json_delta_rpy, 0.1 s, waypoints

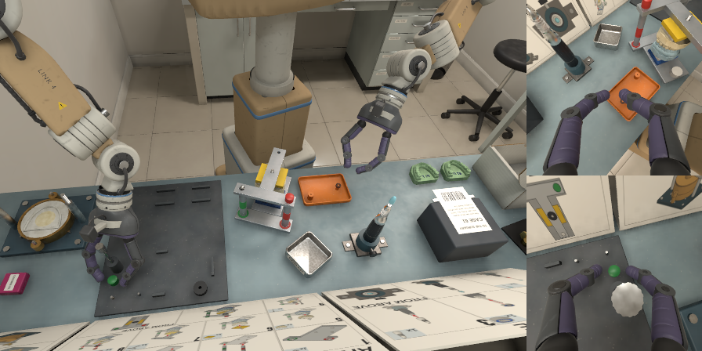R 352 -524 24, 50 -37 -79, -59 -80 0, 34, tips 0 -26 146, 0 25 147. L 360 31 103, 32 -59 -74, -88 -48 -1, 12, tips 0 15 146, 0 -14 147. Base. Camera 677 -377 630, -55 30 -78, 44 90 4

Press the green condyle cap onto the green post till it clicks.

{"right": {"position": {"x": 0.0, "y": 0.0, "z": -2.0}, "grip": 0.26, "thumb": {"thumb_x": 0.0, "thumb_y": 0.6, "thumb_z": 0.0}, "index": {"index_x": 0.0, "index_y": -0.2, "index_z": -0.1}}, "left": {"position": {"x": -0.5, "y": 0.5, "z": 0.2}, "rotation": {"roll": 0.0, "pitch": -0.1, "yaw": -0.9}, "thumb": {"thumb_x": 0.0, "thumb_y": 0.2, "thumb_z": -0.1}, "index": {"index_x": 0.0, "index_y": -0.7, "index_z": 0.1}}, "base": {"forward": 0.1, "left": -0.6, "turn_left": 0.0}}
